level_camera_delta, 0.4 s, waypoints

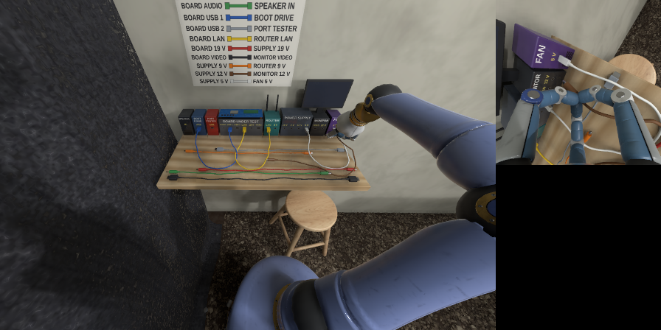R 356 372 565, 6 80 60, -12 60 -79, 1, tips 0 -8 130, 8 2 133, -8 2 133. Base. Head 0 44. Camera 440, 0 69 72, 100 0 0

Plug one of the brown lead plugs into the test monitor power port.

R479523532508485496499t500506495i484493487m517493486 B500500500
